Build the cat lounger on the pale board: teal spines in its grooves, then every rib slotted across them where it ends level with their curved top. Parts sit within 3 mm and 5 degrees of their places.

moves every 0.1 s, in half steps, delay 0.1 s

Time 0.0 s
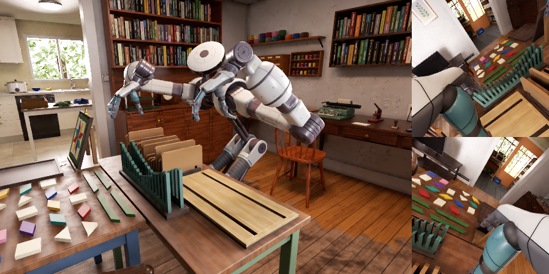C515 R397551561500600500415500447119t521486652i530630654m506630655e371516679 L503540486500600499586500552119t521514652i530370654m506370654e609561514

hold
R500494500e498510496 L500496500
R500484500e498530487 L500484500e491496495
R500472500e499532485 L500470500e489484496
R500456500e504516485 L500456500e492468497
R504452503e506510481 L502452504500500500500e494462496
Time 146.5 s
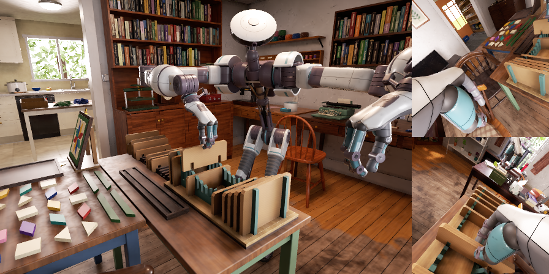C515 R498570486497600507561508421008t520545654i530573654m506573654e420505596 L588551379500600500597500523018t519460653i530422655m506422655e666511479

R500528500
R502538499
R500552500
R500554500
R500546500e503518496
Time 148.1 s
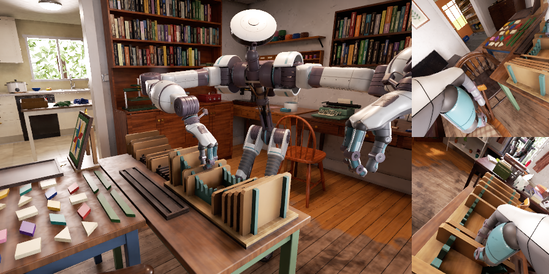C515 R499591486497600507561508421014t519541654i530575654m506575653e422515595 L588551379500600500597500523018t519460653i530422655m506422655e666511479

Rt500495499m500503500
Rt500502500i500499500m500498501
Rt499504500i500497500m500497501
Rt500505500
Rt500504500
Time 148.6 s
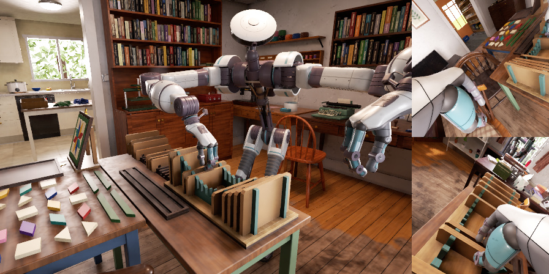C515 R499591486497600507561508421021t518537653i530579654m506579654e421515595 L588551379500600500597500523018t519460653i530422655m506422655e666511479

hold
hold
hold
R501482502
R497462504
R487438515e487462520
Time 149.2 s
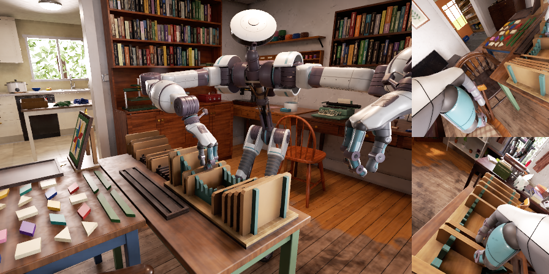C515 R499590486497600507561508421017t519540653i530578654m506578654e421515595 L588551379500600500597500523018t519460653i530422655m506422655e666511479

R477426531e480456537
R460428551e472460561
R446442571e465472584
R434464584e464486600
R431484590500500500500e467496610
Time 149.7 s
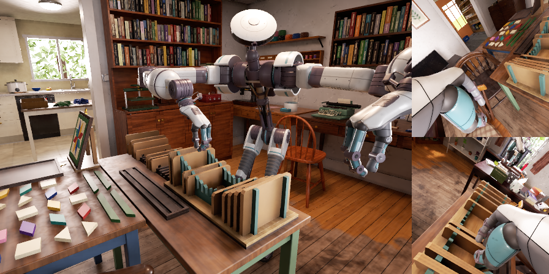C515 R491573497497600507561507421017t519540653i530578654m506578654e415505609 L588551379500600500597500523018t519460653i530422655m506422655e666511479

R431494590499500498500e471500617
R431500592e479504615
R431500590e484504617
R429498591500500500500e490502621
R430502593499500498500e497504617
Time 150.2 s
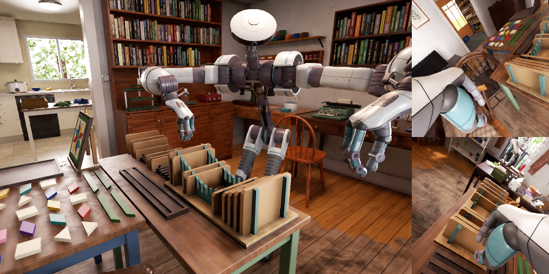C515 R472570521497600505561506421017t519540653i530578654m506578654e409505640 L588551379500600500597500523018t519460653i530422655m506422655e666511479

R429500591e503502619
R430502593e509504614
R429498591500500500500e515502617
R431500590499500498500e522502612
R431500590499500498500e526496607
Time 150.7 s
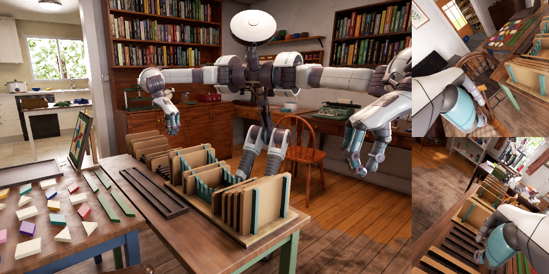C515 R454570545498600503561503421017t519540653i530578654m506578654e411506672 L588551379500600500597500523018t519460653i530422655m506422655e666511479

R429500591
R431500590500502500500
R431498590
R431500592499500498500
R431500590
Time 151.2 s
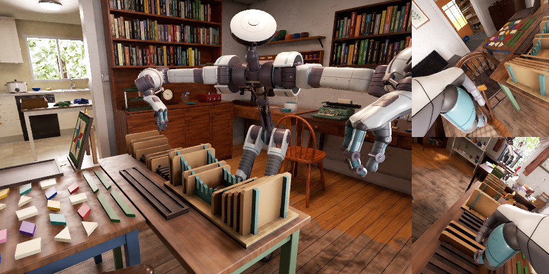C515 R435570570499600501560501420017t519540653i530578654m506578654e420506700 L588551379500600500597500523018t519460653i530422655m506422655e666511479

R431506590
R431518587
R436534583
R448546566500500500500
R461552548
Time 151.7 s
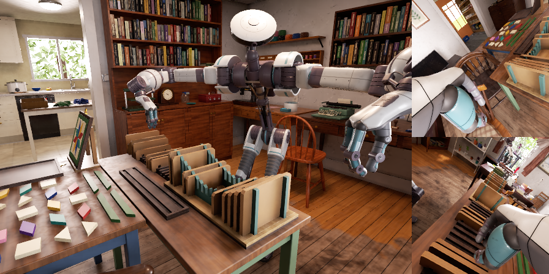C515 R417574594500600500560500420017t519540653i530578654m506578654e431505718 L588551379500600500597500523018t519460653i530422655m506422655e666511479

R478546528
R490536512
R497520504
hold
hold
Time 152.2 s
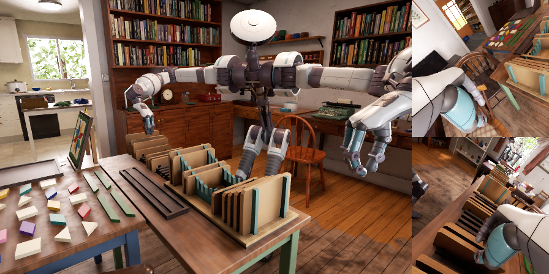C515 R412584601500600499560500420017t519540653i530578654m506578654e433505721 L588551379500600500597500523018t519460653i530422655m506422655e666511479

hold
R500512496
R499524494502500499500
R500530496
R500526500
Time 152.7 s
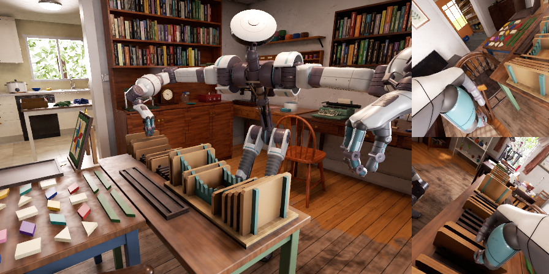C515 R412587600500600500560500420017t519540653i530578654m506578654e432505720 L588551379500600500597500523018t519460653i530422655m506422655e666511479

R501524502
R501522502
R500514500
hold
Rm499499500
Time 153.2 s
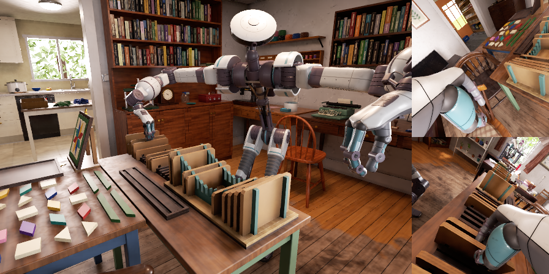C515 R412593600500600500560500420017t519540653i530578654m506578654e431506718 L588551379500600500597500523018t519460653i530422655m506422655e666511479

R500500500
hold
Rt500508500i500495500m500495500
hold
hold
Rt501507499i500497500m501497500
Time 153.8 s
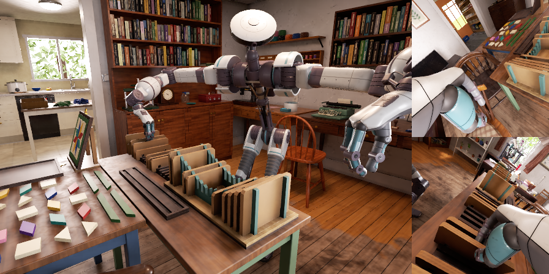C515 R412593600500600500560500420010t519544653i530575655m505575654e431506718 L588551379500600500597500523018t519460653i530422655m506422655e666511479

Rt502510498i499495499m501496499
Rt503513497i499494499m501494499
Rt503516495i499492498m501493498
Ri500491497m500491497
Ri500490496m500491496
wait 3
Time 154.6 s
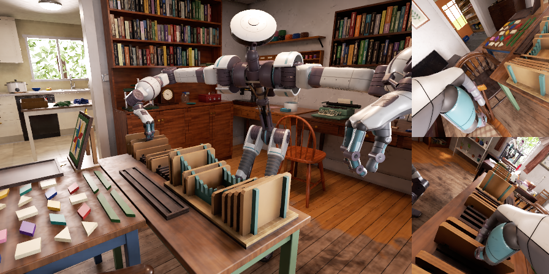C515 R412592600500600500560500420008t519545654i530573655m506573655e431506718 L588551379500600500597500523018t519460653i530422655m506422655e666511479

R500484500
R500466500
R500446500
R501432497
R505416493e506502508 Le501500502
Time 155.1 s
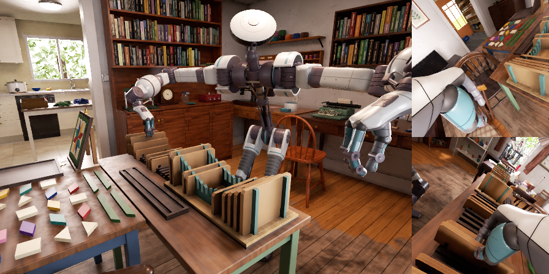C515 R412586600500600500560500420008t520545654i530574655m506573655e432505720 L588551379500600500597500523018t519460653i530422655m506422655e666511479

R512404483
R524402463
R541414447
R554438429
R562458418500500500500
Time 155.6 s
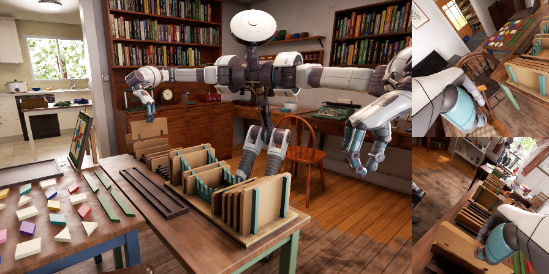C515 R417562593500600500560500420008t520545654i530574655m506573655e431505718 L588551379500600500597500523018t519460653i530422655m506422655e666511479

R566474412
R568482411
R568486411e460494424
R569486413e464490422
R568484411e466492417
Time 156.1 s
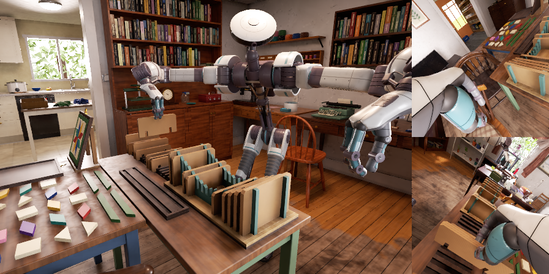C515 R434555570500600501560501420008t520545654i530574655m506573655e420505700 L588551379500600500597500523018t519460653i530422655m506422655e666511479

R569486410e467494407
R569486410e471490405
R568486411e476488401
R569486413
R569486413
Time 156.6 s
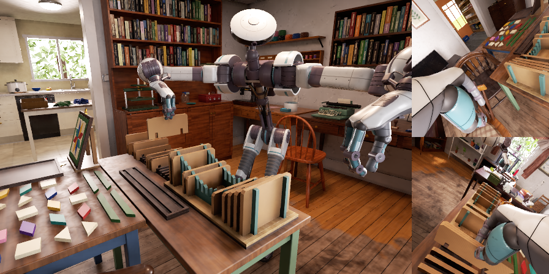C515 R453551546500600501560501420008t520545654i530574655m506573655e411502674 L588551379500600500597500523018t519460653i530422655m506422655e666511479

R569484410e489488392
R568484411e496482393 Le503498501
R568484411496500502500e501484393
R568484411e507484392
R569492413e513484391
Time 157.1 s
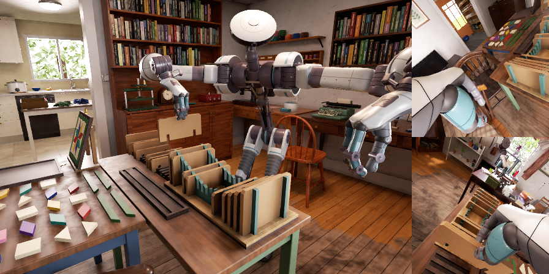C515 R471547522499600501560501420008t520545654i530574655m506573655e409498644 L588551379500600500597500523018t519460653i530422655m506422655e667511479

R568498411e517490394
R565518415e522498395
R561540421e524510404
R550546433e521516425
R536556456e517524445
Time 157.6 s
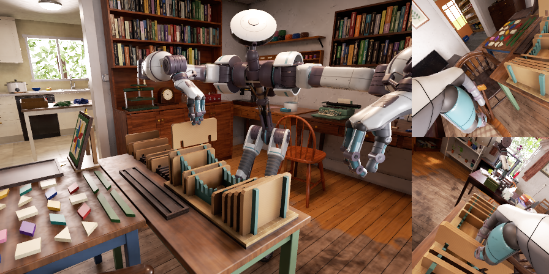C515 R489549499499600501560501420008t520545654i530574655m506573655e413496615 L588551379500600500597500523018t519460653i530422655m506422655e667510479

R518546473e511520468
R506538490
R501520497
hold
hold
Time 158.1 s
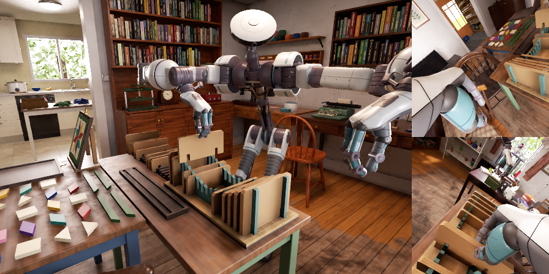C515 R494560492499600500560501420008t520545654i530574655m506573655e416501607 L588551379500600500597500523018t519460653i530422655m506422655e667511479

hold
R498512501501498502500
R498522501502496504500
R498526501
R500524500
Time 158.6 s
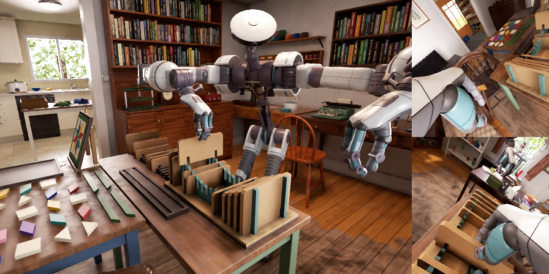C515 R494563492498600501562502421008t520545654i530574655m506573655e416502606 L588551379500600500597500523018t519460653i530422655m506422655e667511479

R500526500
R500532500
R500548500e500518500
R500560500e504522494
R500560500500498500500e503526496
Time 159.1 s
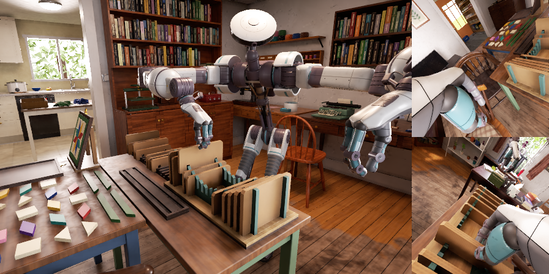C515 R494573492498600501562502421008t520545654i530574655m506573655e416506606 L588551379500600500597500523018t519460653i530422655m506422655e667511479

R500556500e503528496
R500544500
R500534500
R500528500
R500528500
